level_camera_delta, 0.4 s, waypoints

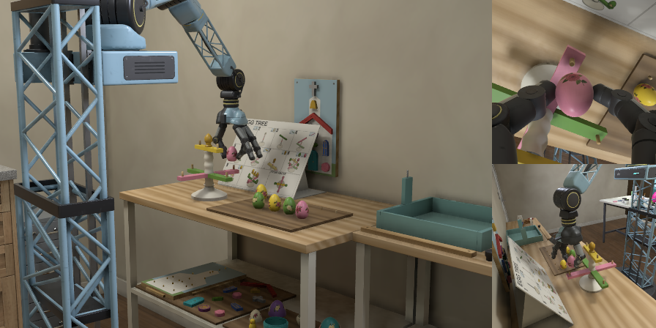R -56 367 2464, 1 100 0, 88 -1 -48, 38, tips 0 -32 176, 30 102 173, 0 30 178, -30 102 173. Camera 527, 0 16 99, 100 1 0

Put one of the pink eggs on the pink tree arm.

R498502502501500500485t500504499i500500500m500493498r500499501
